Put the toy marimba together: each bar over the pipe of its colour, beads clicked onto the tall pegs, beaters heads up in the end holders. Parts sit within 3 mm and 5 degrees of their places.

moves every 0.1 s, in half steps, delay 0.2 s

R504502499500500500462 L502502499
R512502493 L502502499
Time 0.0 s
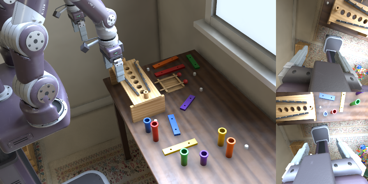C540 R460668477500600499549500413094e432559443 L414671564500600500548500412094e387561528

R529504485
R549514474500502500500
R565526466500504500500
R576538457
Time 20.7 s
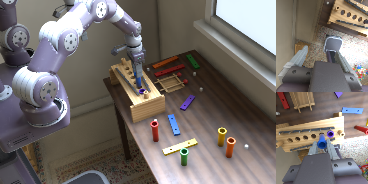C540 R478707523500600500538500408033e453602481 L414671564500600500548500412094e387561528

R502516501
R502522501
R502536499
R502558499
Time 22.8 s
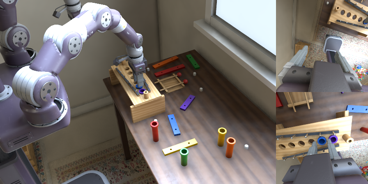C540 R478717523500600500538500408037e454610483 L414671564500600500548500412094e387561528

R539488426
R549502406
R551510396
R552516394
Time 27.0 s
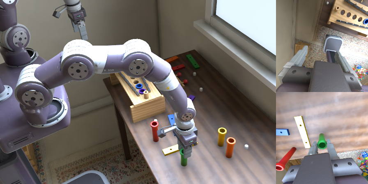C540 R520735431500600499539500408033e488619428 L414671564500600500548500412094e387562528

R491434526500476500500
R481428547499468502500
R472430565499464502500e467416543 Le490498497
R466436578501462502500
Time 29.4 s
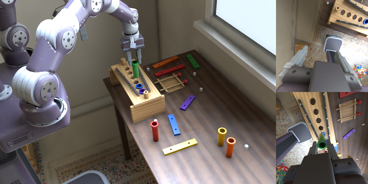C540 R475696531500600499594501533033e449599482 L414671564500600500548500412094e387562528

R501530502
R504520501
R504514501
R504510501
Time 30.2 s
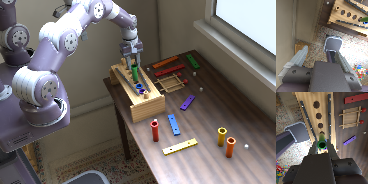C540 R474703533500600500592500538033e449604485 L414671564500600500548500412094e387562528

R505512504
R507522506
R505524505
R503516503
R502514499
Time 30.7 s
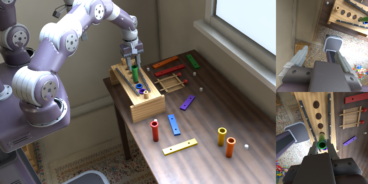C540 R474705533500600499592501538033e449607485 L414671564500600500548500412094e387562528

R502516499
R502524499
R502534499
R502544499
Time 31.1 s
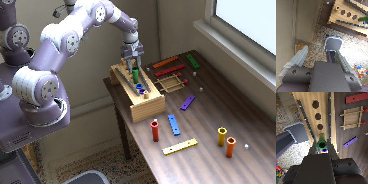C540 R474708533500600499592501538033e450609486 L414671564500600500548500412094e387562528

R502550499
R502554499
R502554499
R502544499
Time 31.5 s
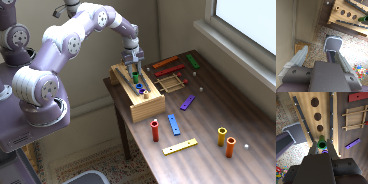C540 R474717533500600499592501538033e450616487 L414671564500600500548500412094e387562528

R502530499
R502518499
R502512499
hold
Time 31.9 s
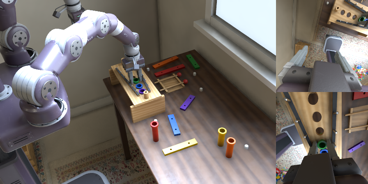C540 R474725533500600500592500538033e451621488 L414671564500600500548500412094e387562528

hold
hold
R502504499500498500510
R502504499500498500504
hold
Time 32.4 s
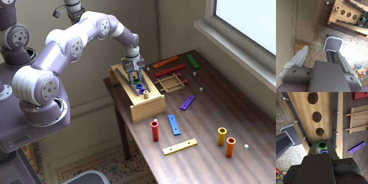C540 R474725533500600500592500538033e451622488 L414671564500600500548500412094e387562528

hold
hold
hold
R504496501
R504484501
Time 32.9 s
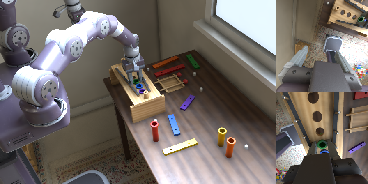C540 R474726533500600500592500539037e451622488 L414671564500600500548500412094e387562528

R504468501
R502452501
R511448489500502500500
R529456469499504502500
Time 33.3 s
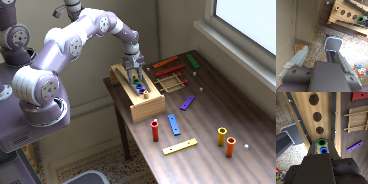C540 R474719533500600500592500539037e450616487 L414671564500600500548500412094e387562528

R548470447499506502500
R563482430500508500500
R569492422498508499500
R570502420498508499500
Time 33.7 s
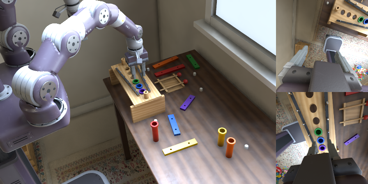C540 R482711523500600500594500535037e455607481 L414671564500600500548500412094e387562528

R572510420498508499500
R572520420498508499500
R569530422500508500500
R567540423500508500500
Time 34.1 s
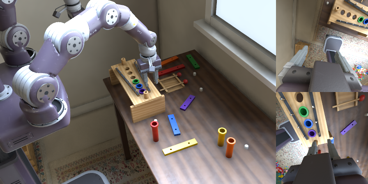C540 R496712507500600500596500529037e464605472 L414671564500600500548500412094e387562528

R563552428498508499500
R560564433498508499500
R550576445500508500500
R541588455500508500500
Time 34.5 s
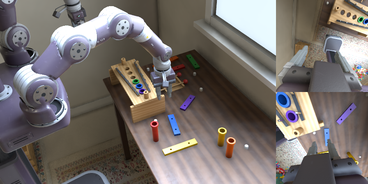C540 R508722491499600500597501524037e474613464 L414671564500600500548500412094e387562528

R531590469499508498500
R519580483499506498500
R510562492501504498500
R507542498501504498500
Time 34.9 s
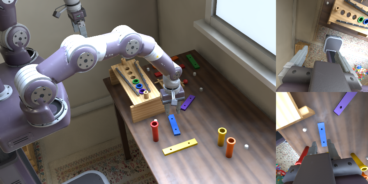C540 R514738484499600499598501519037e479629461 L414671564500600500548500412094e387562528

R504526501
R504516501
hold
hold
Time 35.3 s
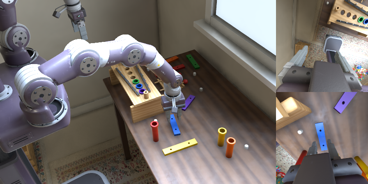C540 R514744483500600499599500517037e479634461 L414671564500600500548500412094e387562528

R504504501
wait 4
R504506501
hold
hold
hold
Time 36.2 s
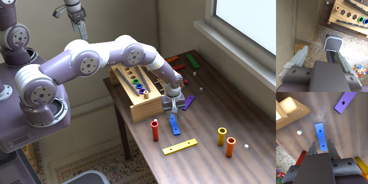C540 R514744484500600499599500517037e479634461 L414671564500600500548500412094e387562528

R504518501500500500511
R503530503
R503540503
R503542503
R503536503
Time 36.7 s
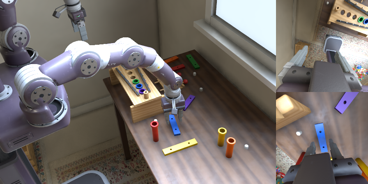C540 R514748484500600499599500517048e479639461 L414671564500600500548500412094e387562528

R504526501
R504516501
R504512501
R504508501
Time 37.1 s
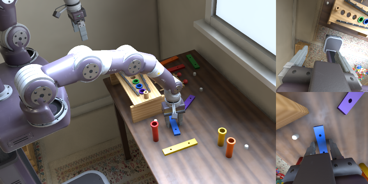C540 R514754484500600499599500517048e478645461 L414671564500600500548500412094e387562528

hold
hold
R504504499499500502460
R504504499499500502460
